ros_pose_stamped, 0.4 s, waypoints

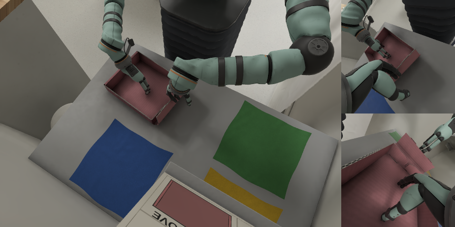R 419 -68 814, 1 2 -100, 26 96 2, 77, tips 13 -5 104, 18 84 105, 4 85 105. L 441 141 924, 6 43 -90, 11 90 43, 40, tips 13 -13 104, 17 -65 105, 3 -67 106. Base. Camera 718 282 1598, -30 -21 -93, -51 86 -3
right_pose: {position: {x: 0.4192, y: -0.0677, z: 0.8140}, orientation: {x: 0.132, y: 0.991, z: 0.010, w: 0.002}}
right_gripper: {position: 0.0775}
right_thumb: {thumb_x: 0.0127, thumb_y: -0.0055, thumb_z: 0.1044}
right_index: {index_x: 0.0177, index_y: 0.0844, index_z: 0.1052}
right_middle: {middle_x: 0.0036, middle_y: 0.0849, middle_z: 0.1054}
left_pose: {position: {x: 0.4410, y: 0.1415, z: 0.9238}, orientation: {x: 0.061, y: 0.973, z: 0.220, w: 0.017}}
left_gripper: {position: 0.0403}
left_thumb: {thumb_x: 0.0127, thumb_y: -0.0133, thumb_z: 0.1044}
left_index: {index_x: 0.0172, index_y: -0.0650, index_z: 0.1054}
left_middle: {middle_x: 0.0029, middle_y: -0.0675, middle_z: 0.1058}
base: {forward: 0.0000, left: 0.0000, turn_left: 0.000}

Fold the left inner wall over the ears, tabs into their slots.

right_pose: {position: {x: 0.4195, y: -0.0675, z: 0.8082}, orientation: {x: 0.132, y: 0.991, z: 0.002, w: -0.002}}
right_gripper: {position: 0.0798}
right_thumb: {thumb_x: 0.0126, thumb_y: -0.0051, thumb_z: 0.1045}
right_index: {index_x: 0.0176, index_y: 0.0839, index_z: 0.1052}
right_middle: {middle_x: 0.0033, middle_y: 0.0899, middle_z: 0.1052}
left_pose: {position: {x: 0.4409, y: 0.1379, z: 0.9211}, orientation: {x: 0.062, y: 0.970, z: 0.235, w: 0.015}}
left_gripper: {position: 0.0430}
left_thumb: {thumb_x: 0.0128, thumb_y: -0.0131, thumb_z: 0.1044}
left_middle: {middle_x: 0.0031, middle_y: -0.0714, middle_z: 0.1059}
base: {forward: 0.0001, left: 0.0001, turn_left: 0.000}
